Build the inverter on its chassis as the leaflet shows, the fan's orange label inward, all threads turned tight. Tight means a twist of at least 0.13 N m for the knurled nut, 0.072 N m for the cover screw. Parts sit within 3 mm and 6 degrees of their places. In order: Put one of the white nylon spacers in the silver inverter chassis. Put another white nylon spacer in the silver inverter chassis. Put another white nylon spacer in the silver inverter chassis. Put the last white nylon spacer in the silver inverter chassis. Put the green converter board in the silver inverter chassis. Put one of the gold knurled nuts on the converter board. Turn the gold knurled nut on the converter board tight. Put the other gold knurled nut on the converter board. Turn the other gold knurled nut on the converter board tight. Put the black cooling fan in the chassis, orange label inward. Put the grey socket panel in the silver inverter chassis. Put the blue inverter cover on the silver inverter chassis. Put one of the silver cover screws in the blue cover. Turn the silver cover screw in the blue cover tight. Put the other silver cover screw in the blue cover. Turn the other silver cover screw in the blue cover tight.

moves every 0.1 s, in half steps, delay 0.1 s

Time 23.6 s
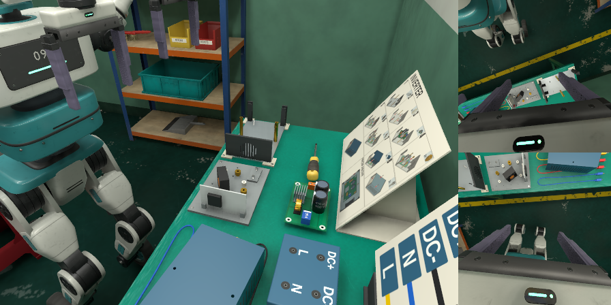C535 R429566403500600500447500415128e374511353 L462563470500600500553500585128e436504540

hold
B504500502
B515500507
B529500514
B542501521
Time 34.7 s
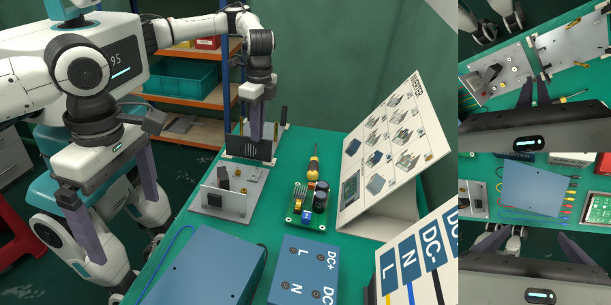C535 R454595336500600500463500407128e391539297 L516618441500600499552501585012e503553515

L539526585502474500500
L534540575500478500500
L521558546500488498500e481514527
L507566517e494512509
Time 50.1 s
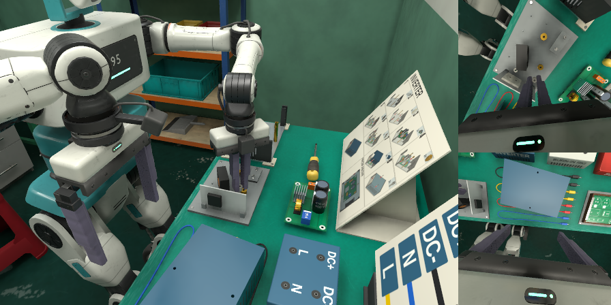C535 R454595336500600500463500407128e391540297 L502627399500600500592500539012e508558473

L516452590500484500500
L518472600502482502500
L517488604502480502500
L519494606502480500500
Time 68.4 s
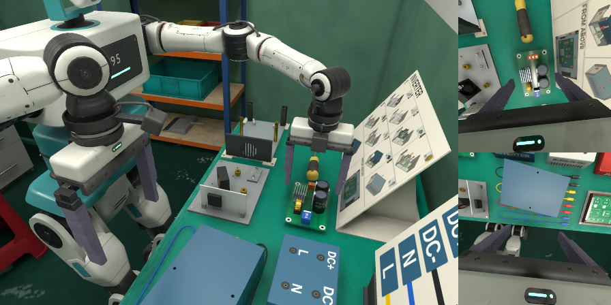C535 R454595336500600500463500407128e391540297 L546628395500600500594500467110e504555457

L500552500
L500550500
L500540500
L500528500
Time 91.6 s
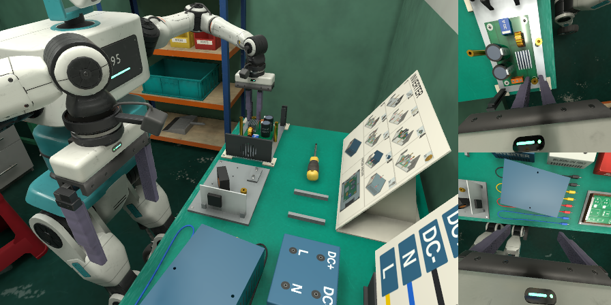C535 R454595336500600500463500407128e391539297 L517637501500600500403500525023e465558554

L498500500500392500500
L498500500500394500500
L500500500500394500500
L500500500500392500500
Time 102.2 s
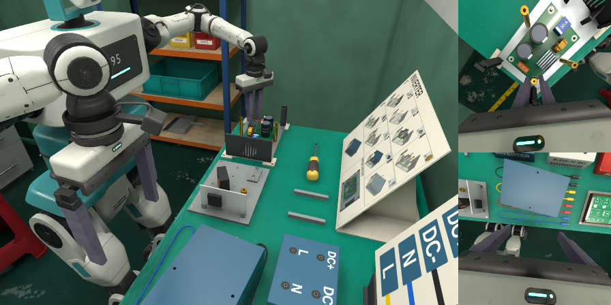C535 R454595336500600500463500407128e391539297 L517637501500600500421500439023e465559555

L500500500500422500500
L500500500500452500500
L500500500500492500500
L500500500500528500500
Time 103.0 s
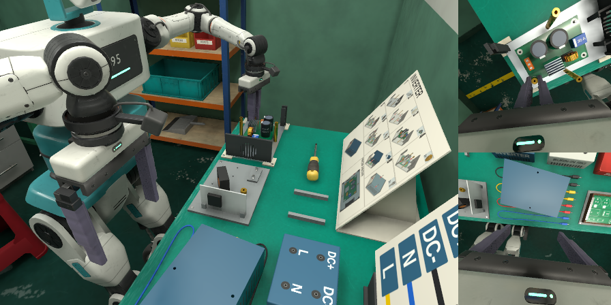C535 R454595336500600500463500407128e391539297 L517637501500600500431500428017e465559555

L500500498500606500500
L500500498498608500500
L500500498498608500500
L498500500500602500500
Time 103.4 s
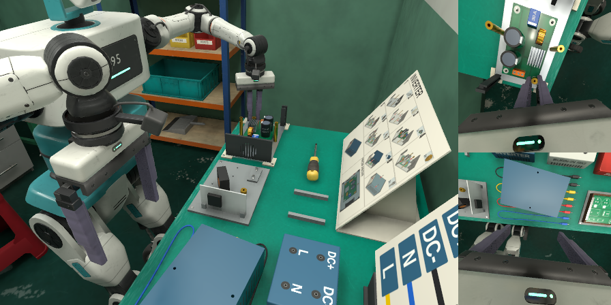C535 R454595336500600500463500407128e391539297 L517637501500600500400500500017e465559554

L498500500500578500500
L498500500500548500510
L498500500500508502506
L498500500500472502500
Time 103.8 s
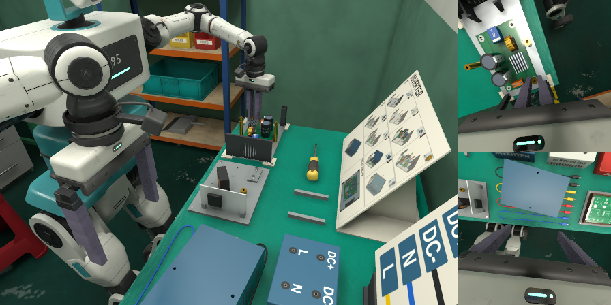C535 R454595336500600500463500407128e391539297 L517637501500600500417500555016e465559555

L498500500500434500500
L502500500500406500500
L502500500500396500500
L500500500500394500500
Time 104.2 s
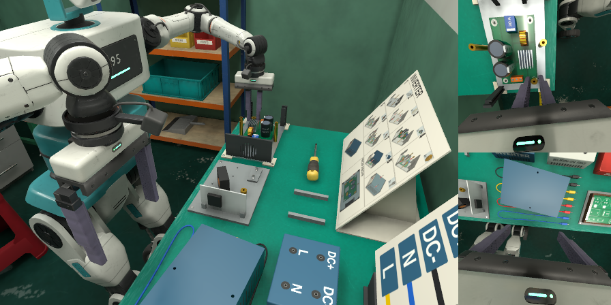C535 R454595336500600500463500407128e391539297 L517637501500600500401500515022e465559554

L500500500502392500500
L500500500502392500500
L500500500500394500500
L500500500500398500486
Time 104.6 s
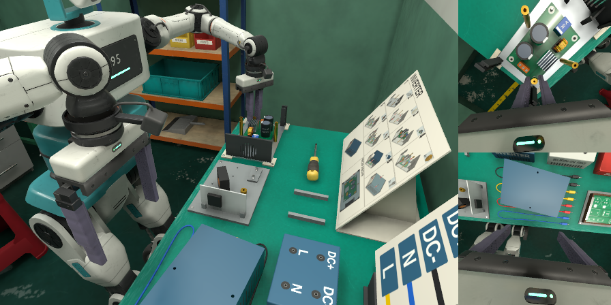C535 R454595336500600500463500407128e391539297 L517638501500600500421500438022e465559554

L500500500500420500500
L500500500500450500500
L500500500500476500500
hold
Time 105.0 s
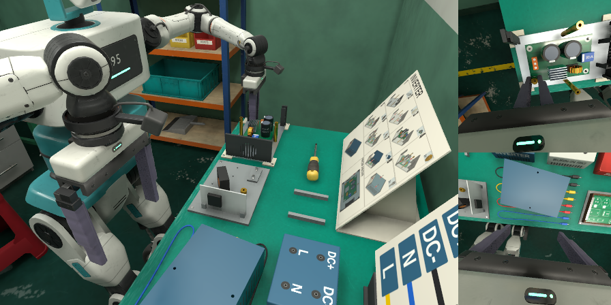C535 R454595336500600500463500407128e391539297 L517638501500600500469500405017e465559554

hold
hold
hold
L500500500500540500500
L500500500500578500500
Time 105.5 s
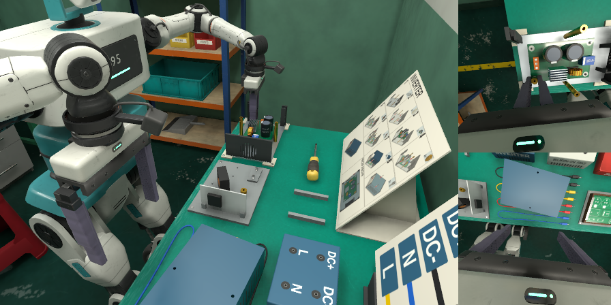C535 R454595336500600500463500407128e391539297 L517638501500600500469500405017e465559554

L500500500500592500500
L500498500500594500500
L500498500498594500500
L500498500498592500500
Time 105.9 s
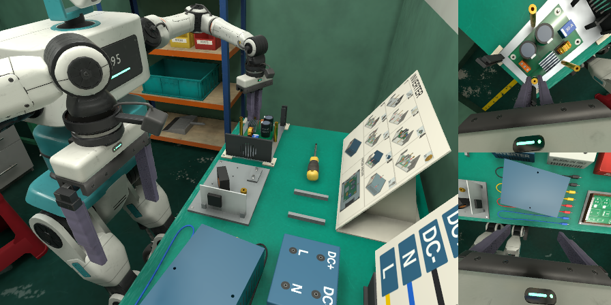C535 R454595336500600500463500407128e391539297 L517638501499600500415500447017e465559554

L500498500500592500500
L500498500500594500500
L500498500500594500500
L498498500498590500500
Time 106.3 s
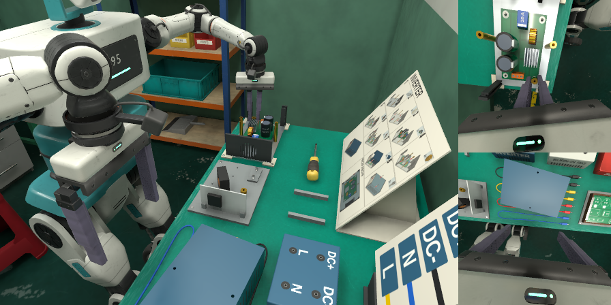C535 R454595336500600500463500407128e391539297 L517638501500600500401500515017e465559554

L498498500498570500500
L498498500500544500510
L498498500500508500506
L498498500500472500500
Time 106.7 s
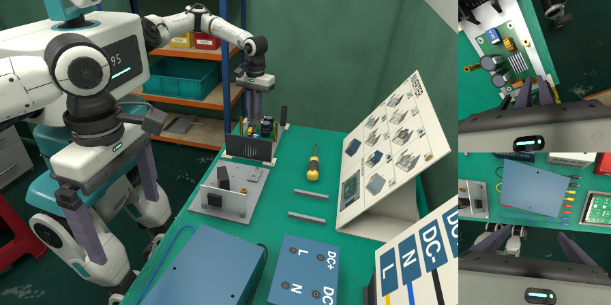C535 R454595336500600500463500407128e391539297 L517638501500600500417500556017e465559555

L500498500500434500500
L500500500500406500500
L500502500502396500500
L500500500502394500500
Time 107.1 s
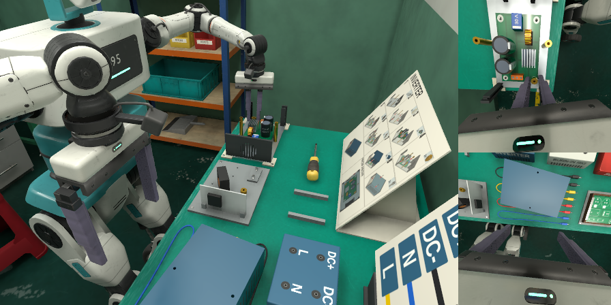C535 R454595336500600500463500407128e391539297 L517637501500600500400500505023e465558555

L500500500500392500500
L500500500500392500500
L500500500500394500500
L500500500500398500486
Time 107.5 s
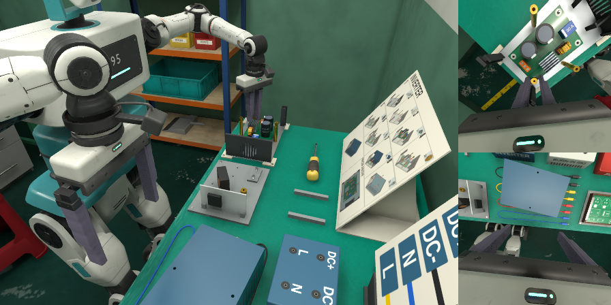C535 R454595336500600500463500407128e391539297 L517637501500600500428500431023e465559554

L500500500500420500500
L500500500500452500500
L500500500500492500500
L500500498500528500500
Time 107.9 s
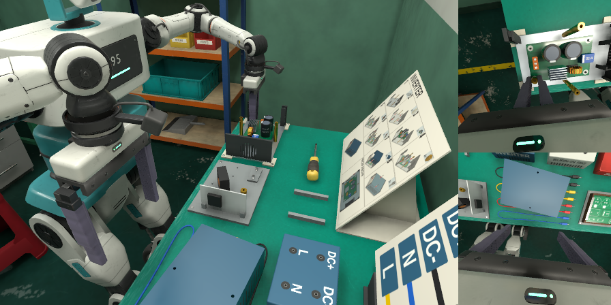C535 R454595336500600500463500407128e391539297 L517637501500600500469500405017e465559555

L500500498500566500500
L500500498500594500500
L500500498498606500500
L500500498498608500500
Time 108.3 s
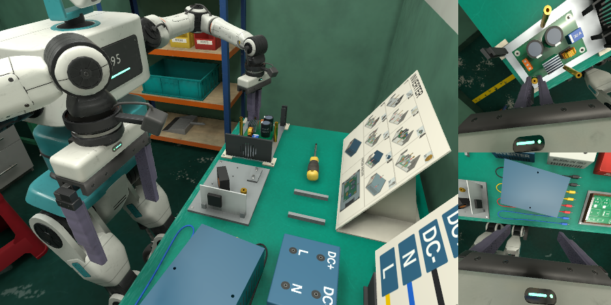C535 R454595336500600500463500407128e391539297 L517637501500600500424500435016e465559554

L500500498498608500500
L500500498500606500500
L498500498500606500500
L498500498498602500500
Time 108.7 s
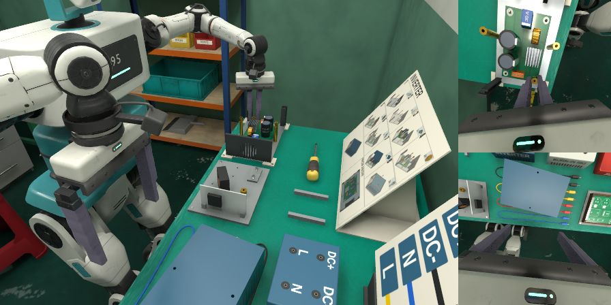C535 R454595336500600500463500407128e391539297 L517637501500600500400500510016e465559554

L498500498498580500500
L498500498500548500510
L498500498500508502506
L498500498500472502500
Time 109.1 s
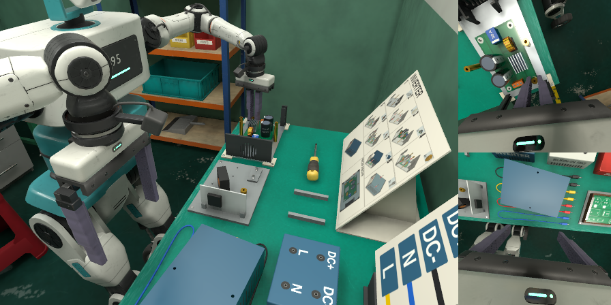C535 R454595336500600500463500407128e391539297 L517637501500600500417500556018e465559555

L500500500500434500500
L500500502500406500500
L500500502500396500500
L500500500500394500500
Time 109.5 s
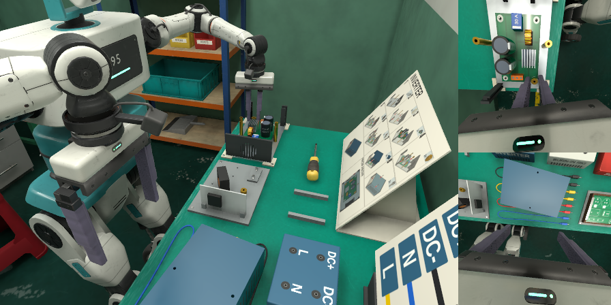C535 R454595336500600500463500407128e391539297 L517637501500600500400500505022e465559554

L500500500500392500500
L500500500500392500500
L500500500502392500500
L500500500502398500486
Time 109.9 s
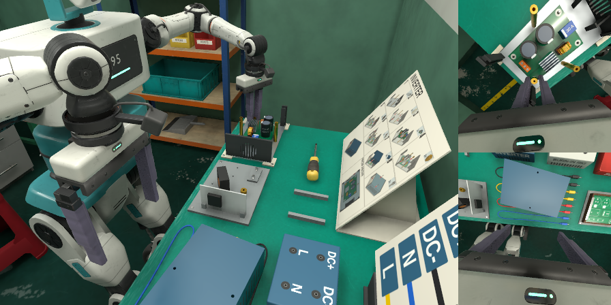C535 R454595336500600500463500407128e391539297 L517637501500600500428500431022e465559555

L502500500500422500500
L500500500500452500500
L500500500500492500500
L500500500500528500500
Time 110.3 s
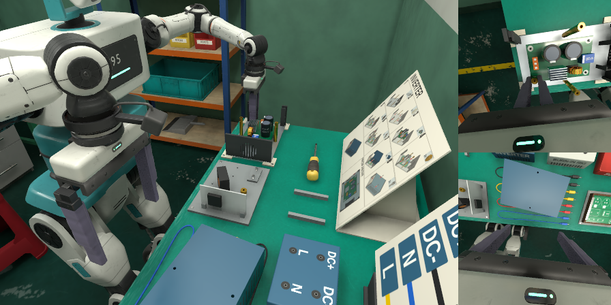C535 R454595336500600500463500407128e391539297 L517637501500600500469500405016e465559554

L500500500500566500500
L500500500500594500500
L500500500498606500500
L500500498498606500500
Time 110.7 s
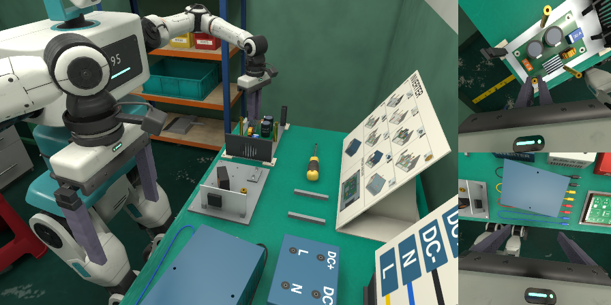C535 R454595336500600500463500407128e391539297 L517637501500600500424500435016e465559554

L500500498500606500500
L500500498500608500500
L498500498500608500500
L498500498498602500500
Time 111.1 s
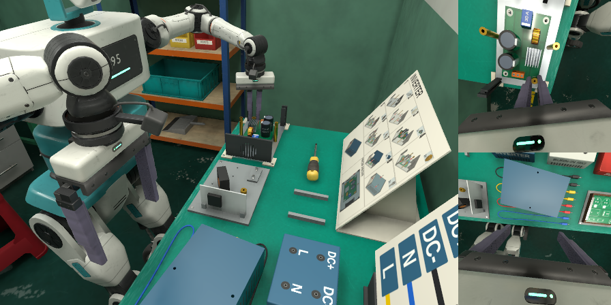C535 R454595336500600500463500407128e391539297 L517637501500600500401500510016e465559554

L498500498498578500500
L498500500500548500510
L498500500500510500507
L498500498500472502500
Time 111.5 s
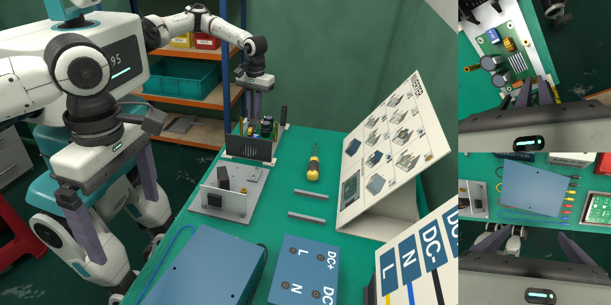C535 R454595336500600500463500407128e391539297 L517637501500600500417500556016e465559555

L498500498500434502500
L498500498500406500500
L500500502500394500500
L502500502500392500500
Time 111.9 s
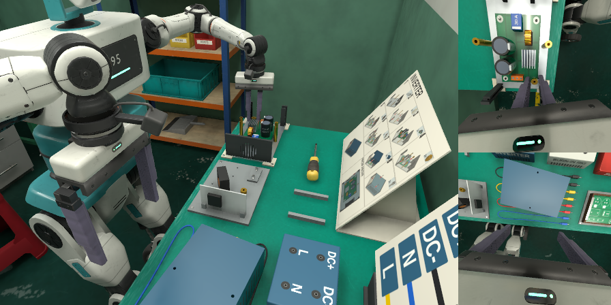C535 R454595336500600500463500407128e391539297 L517638501500600500400500505023e465559554

L502500500500392500500
L500500500500394500500
L500498500500394500500
L500498500502398500486
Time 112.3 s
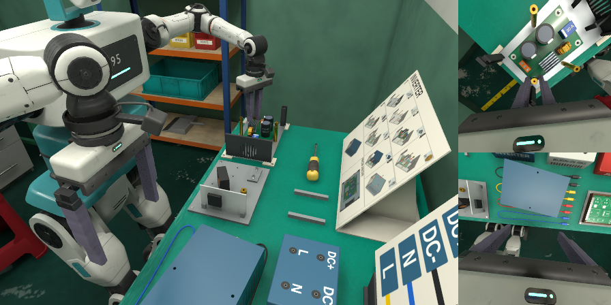C535 R454595336500600500463500407128e391539297 L517637501500600500428500431023e465559555

L500500500502420500500
L500500500500450500500
L500500500500476500500
hold
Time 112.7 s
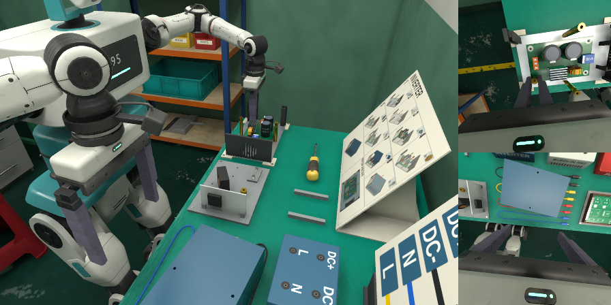C535 R454595336500600500463500407128e391539297 L517637501500600500471500404016e465559554

hold
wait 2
L500500500500538500500
L500500500498578500500
L500500500498592500500
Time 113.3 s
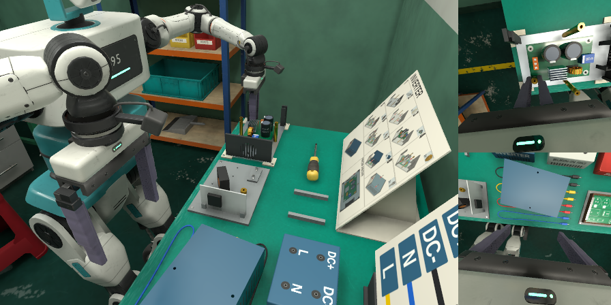C535 R454595336500600500463500407128e391539297 L517637501500600500462500408016e465559554

L500500500500594500500
L500500500500594500500
L500500500500594500500
L498500500500594500500
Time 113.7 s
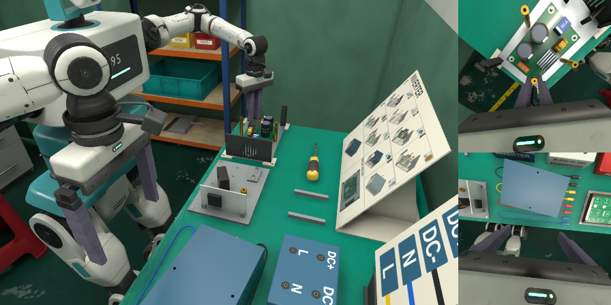C535 R454595336500600500463500407128e391539297 L517637501500600500411500455016e465559554

L498500500500592500500
L498500500500592500500
L498500500500590500500
L498500500500572500500
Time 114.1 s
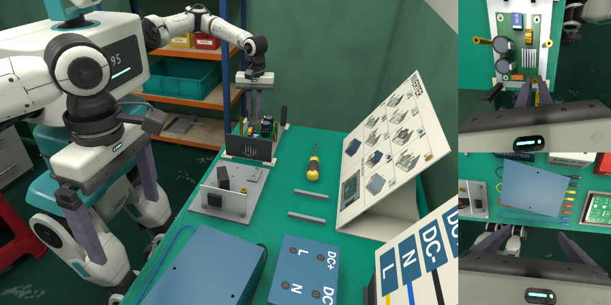C535 R454595336500600500463500407128e391539297 L517637501500600500403500523016e465559554

L498500500500544502510
L498500500500508502507
L498500500500472500500
L498500500500434500500
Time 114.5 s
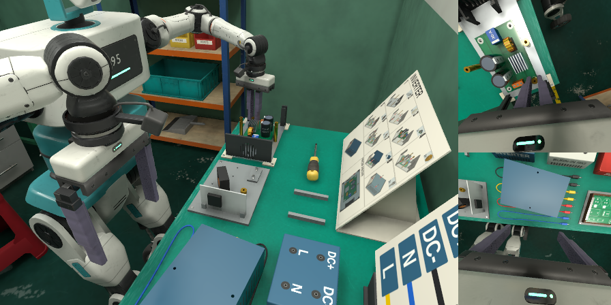C535 R454595336500600500463500407128e391539297 L517637501499600500416500554016e465560554

L500500500500406500500
L502500500500394500500
L502500500500394500500
L500500500500394500500
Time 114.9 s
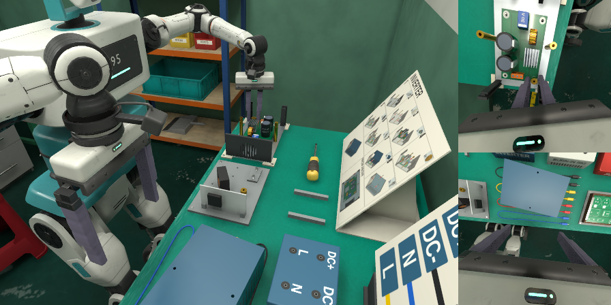C535 R454595336500600500463500407128e391539297 L517637501500600500400500494023e465559555

L500500500500392500500
L500500500500392500500
L500500500502398500486
L500500500502422500500
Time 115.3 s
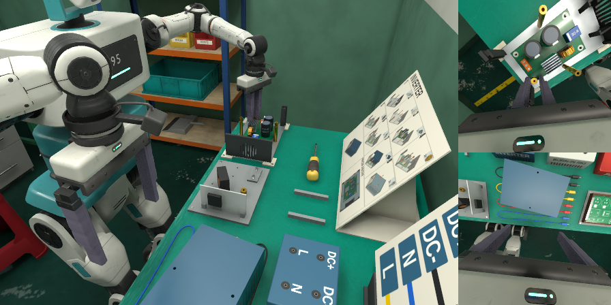C535 R454595336500600500463500407128e391539297 L517638501500600499435499424023e465559555

L502500500500452500500
L500498498500492500500
L500498498500528500500
L500500498498566500500
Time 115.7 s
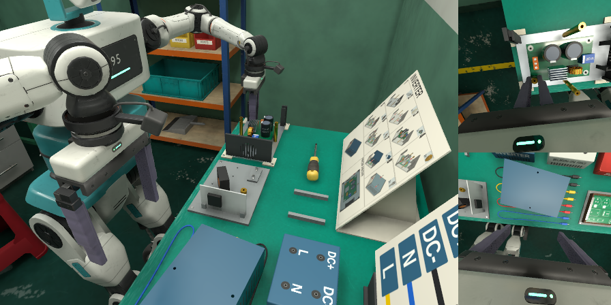C535 R454595336500600500463500407128e391539297 L517638501499600500467500405016e465560554

L500500498498594500500
L500498498498606500500
L500498498498608500500
L500498498498606500500
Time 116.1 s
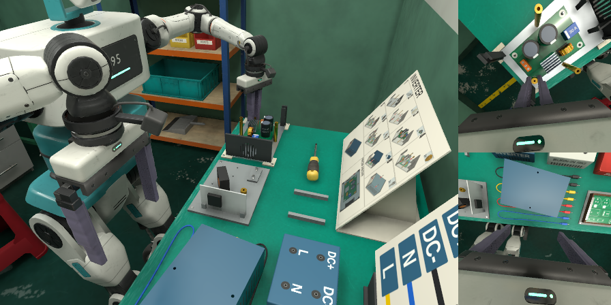C535 R454595336500600500463500407128e391539297 L517638501500600500418500443016e465559554

L498498500500606500500
L498498500500608500500
L498498500500602500500
L498498500500578500500
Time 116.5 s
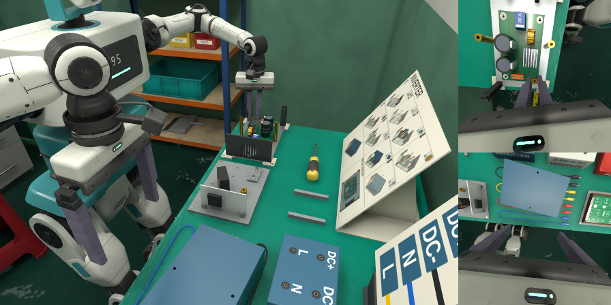C535 R454595336500600500463500407128e391539297 L517638501500600500402500520016e465559554

L498498500500548500510
L498498500500508500507
L498498500500472500500
L498498500500434500500
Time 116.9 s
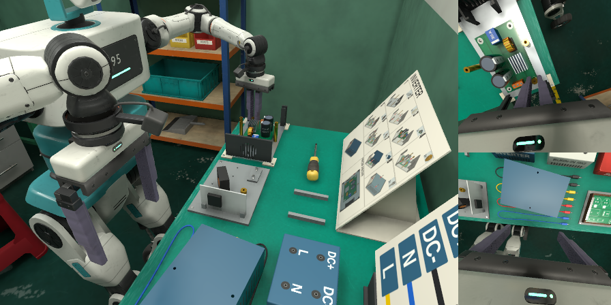C535 R454595336500600500463500407128e391539297 L517638501500600500416500554016e465559554

L498498500500406500500
L500500500500394500500
L502502500500392500500
L502500500500392500500
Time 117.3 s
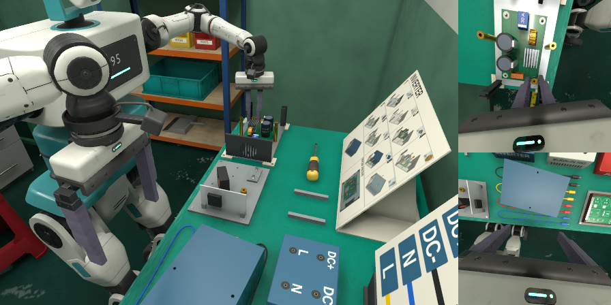C535 R454595336500600500463500407128e391539297 L517637501500600500400500495023e465559555

L500500500500392500500
L500500500500394500500
L500500500500398500486
L500500502500422500500
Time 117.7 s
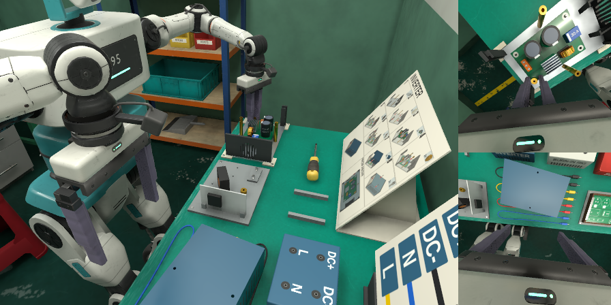C535 R454595336500600500463500407128e391539297 L517637501500600500435500424023e465559555

L500500500500452500500
L500500500500492500500
L500500500500528500500
L500500500500566500500
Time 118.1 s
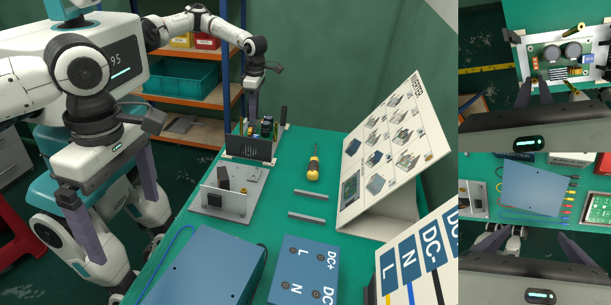C535 R454595336500600500463500407128e391539297 L517637501500600500467500406017e465559555

L500500500500594500500
L500500500500604500500
L500500500500606500500
L500500500500608500500
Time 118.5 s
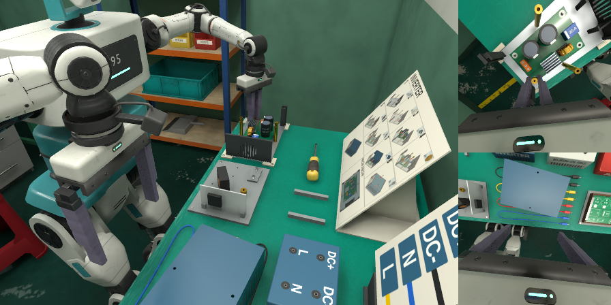C535 R454595336500600500463500407128e391539297 L517637501500600500418500443017e465559555

L498500500500608500500
L498500498500608500500
L498500498500604502500
L498500500500580502500
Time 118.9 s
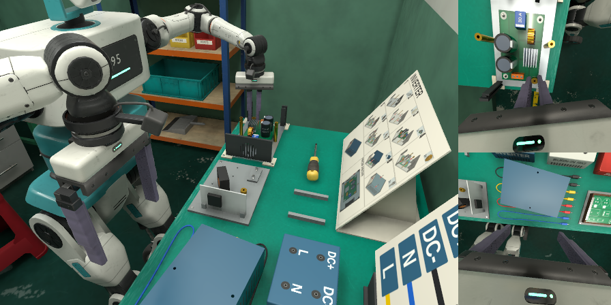C535 R454595336500600500463500407128e391539297 L517637501500600500402500520016e465559555

L498500500500548500510
L500500500500510500505
L500500500500476500500
L500500502500442500500
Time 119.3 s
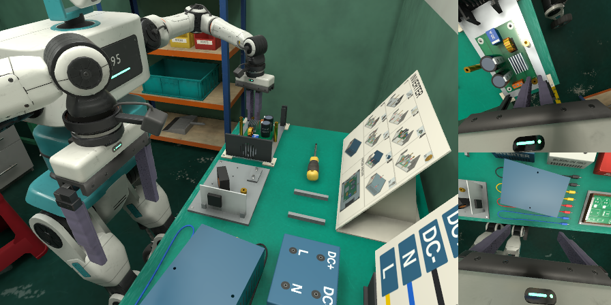C535 R454595336500600500463500407128e391539297 L517637501500600500416500554017e465559554

L500500502500422500500
L500500500500414500500
L500500500500412500500
L500500500500412500500
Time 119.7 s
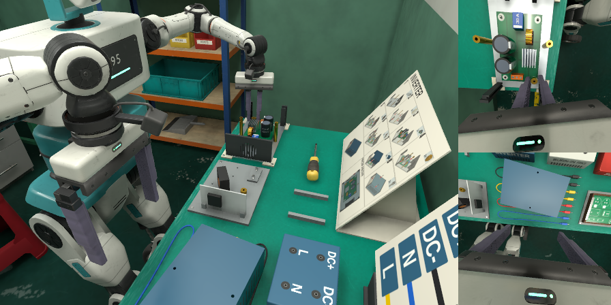C535 R454595336500600500463500407128e391539297 L517638501500600500400500504022e465559555

L500498500500416500487
L500500500500432500500
L500500500500454500500
L500500500500476500500
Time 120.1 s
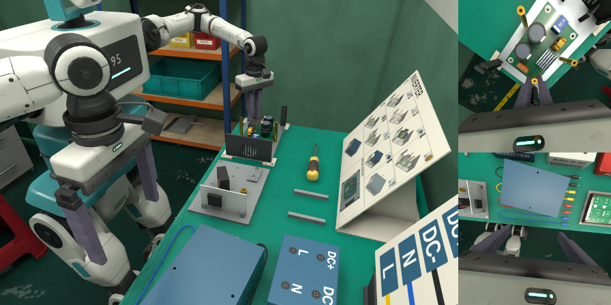C535 R454595336500600500463500407128e391539297 L517637501500600500415500447016e465559555

hold
hold
L498500500500540500500
L498500500500582500500
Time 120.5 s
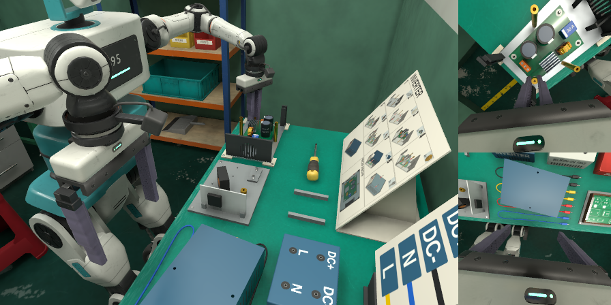C535 R454595336500600500463500407128e391539297 L517637501500600500421500438016e465559555

L500500498500600500500
L500500498500600502500
L498500500500600502500
L498500500500592500510
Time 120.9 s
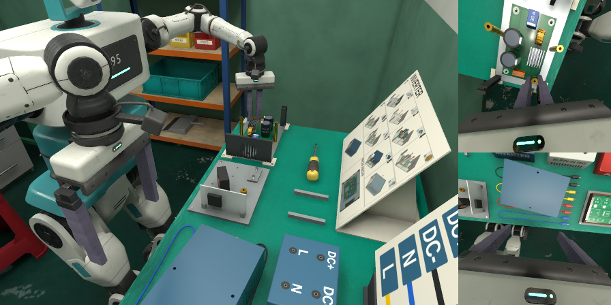C535 R454595336500600500463500407128e391539297 L517637501500600500400500501017e465559554

L500500500500558500506
hold
L500500500500504500500
hold
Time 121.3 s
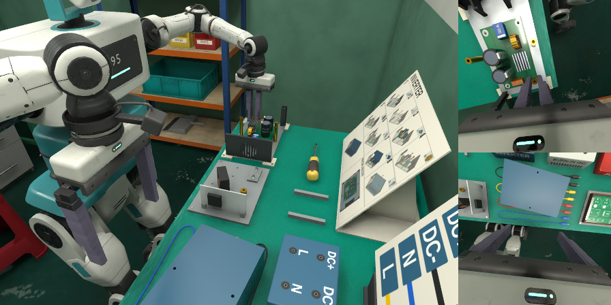C535 R454595336500600500463500407128e391539297 L517637501500600500410500544017e465560554

hold
hold
hold
L500500500500468500500
L500500500500434500500
